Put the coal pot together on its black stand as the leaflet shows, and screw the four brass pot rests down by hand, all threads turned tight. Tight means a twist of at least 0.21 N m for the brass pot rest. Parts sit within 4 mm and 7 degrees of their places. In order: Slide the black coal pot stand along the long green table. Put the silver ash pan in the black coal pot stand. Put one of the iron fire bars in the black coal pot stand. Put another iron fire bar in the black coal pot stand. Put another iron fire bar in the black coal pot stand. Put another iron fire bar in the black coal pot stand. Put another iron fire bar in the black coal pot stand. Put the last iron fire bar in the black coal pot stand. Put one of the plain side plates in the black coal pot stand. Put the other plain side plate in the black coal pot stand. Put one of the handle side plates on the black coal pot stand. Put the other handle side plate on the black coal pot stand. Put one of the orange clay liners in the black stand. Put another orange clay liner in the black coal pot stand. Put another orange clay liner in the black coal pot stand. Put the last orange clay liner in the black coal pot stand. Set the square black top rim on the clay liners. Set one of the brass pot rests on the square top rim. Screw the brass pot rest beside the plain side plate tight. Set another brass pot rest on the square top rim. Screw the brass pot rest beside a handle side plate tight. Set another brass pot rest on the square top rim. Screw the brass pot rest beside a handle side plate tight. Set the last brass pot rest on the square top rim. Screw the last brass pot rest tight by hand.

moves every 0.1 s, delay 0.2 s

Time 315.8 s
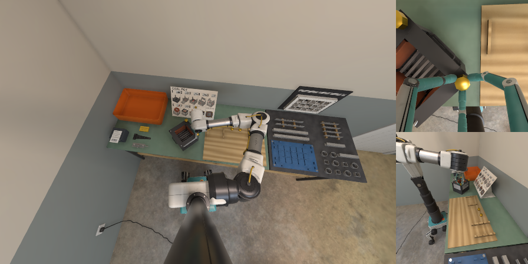C567 R497754353499600500563501422025t500482699i517509699m485510699e587670335

R499500500499580500500
R499500500499580500500m512489495
R499501500500580500500e499515496
R499500500500580500500
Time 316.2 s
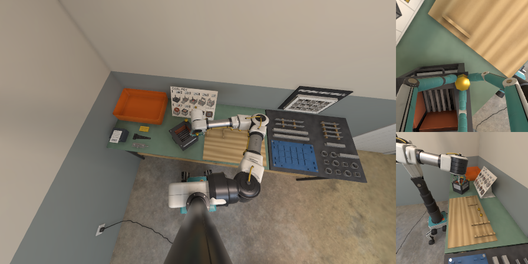C567 R498754353499600500479500402025t500482699i518509699m485510699e587675334

R499500499500581500500
R499500500500581500500
R499500500500580500500i483493494m512489495
R499500500500580500500e500516494
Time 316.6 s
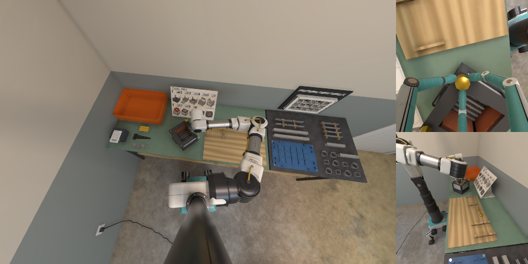C567 R498754353500600500411500455025t500482699i518509699m485510699e587680333

R499500500500580500500
R499500500500581500500
R499500500500581500500
R499500500500580500500
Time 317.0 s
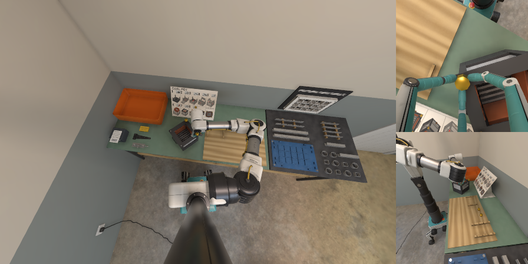C567 R498754353500600500409500541025t500482699i517509699m484509699e586686331

R499500500500580500500e499519492
R499500500500580500500
R499500500500581500500
R499500500500581500500e500509495
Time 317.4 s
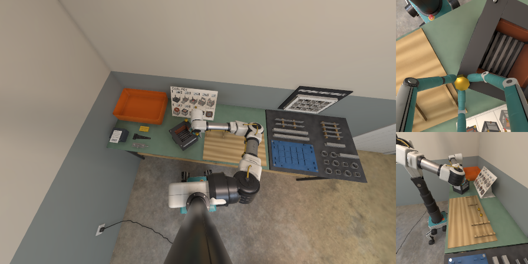C567 R498754353500600500474500597025t500481699i517509699m484509699e585692329

R499500500500580500500e501505496
R499500500501580500500
R499500500500576500500t500510497i489494497m511494497
R499500499500557500500t500503499i497498499m504498499
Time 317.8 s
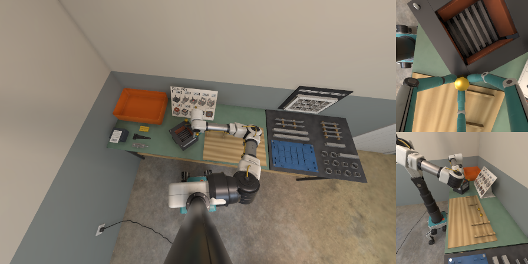C567 R498754353500600499559501580025t500481699i516509698m483508699e584696327

R499500499500535500500t500499500i501500500m501500500
Rt500498500i501500500m499500500
R499500499t500498500i502501500m499500500
Rt500498500m498500500
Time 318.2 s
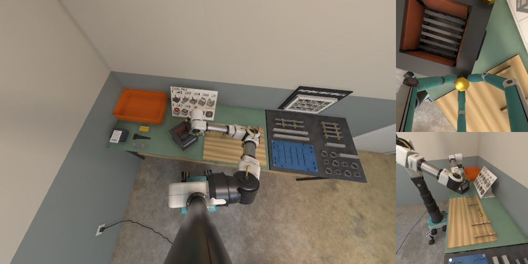C567 R498754353499600500595501532028t500480699i517510699m482510699e583700325

R499499499t500497500i503502500m497501500
Ri501501500
Rt500498500i501501500m499501500
R499499499500487499500i501501500m500501500e504493503
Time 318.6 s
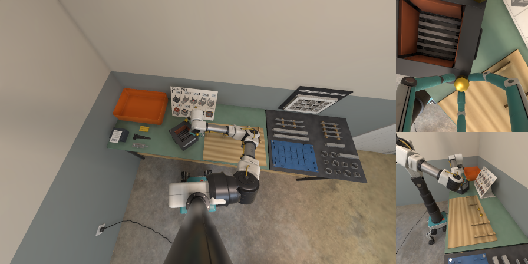C567 R498755353499600500596501530034t500476699i520512699m479511699e583700325

R499499499500463499500m500501500
R499499499500442500500m500501500
R500499499500429500500
R500499499500424500500i501500501e509477508
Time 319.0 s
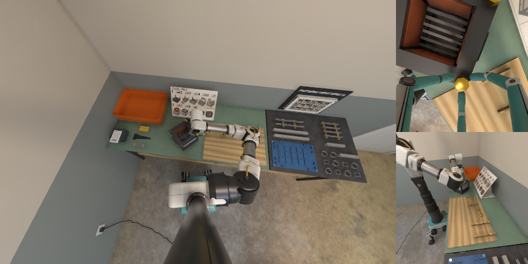C567 R498754353500600500581500558036t500475700i521512699m479512699e584697326

R500498499500422500500
R499498499500421500500
R498499499500421500500
R499499499500421500500
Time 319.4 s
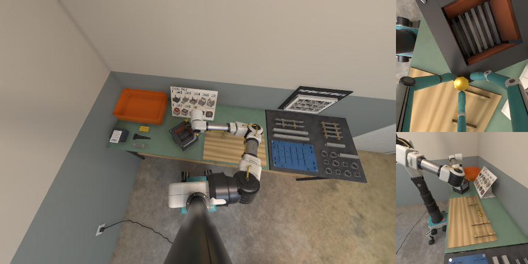C567 R498754353500600500509500600037t500475700i522513700m479512699e586690329

R499499499500421500500
R499499499500421500500e505480506
R499498499500421500500
R499499499500421500500
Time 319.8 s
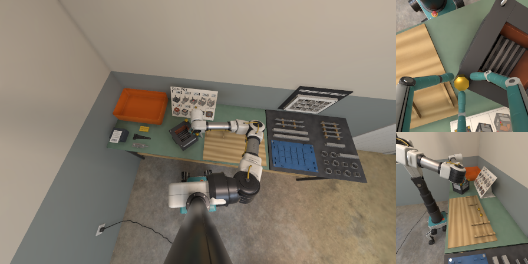C567 R498754353500600500428500570037t500475700i522513700m479512699e586684331

R499499499500421500500
R499499499500421500500
R499499499500421500500e501481505
R499498499500421500500
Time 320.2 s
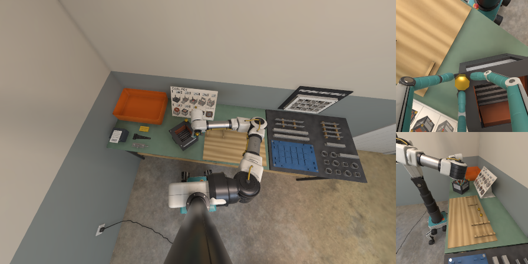C567 R498754353500600500401500488037t500475700i522513700m479512699e587679333

R499498499500421500500
R500499499500421500500
R499499499500421500500
R499499498500420500500
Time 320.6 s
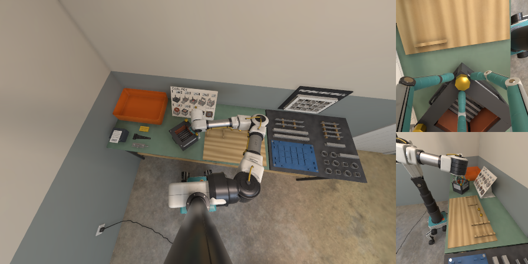C567 R498754353500600500447500415037t500475700i522513700m479512699e587673334

R499498499501420500500
R499499499501421500500e500484503
R499499499501421500500
R499499498500421500500t500505500i495497500m504498500
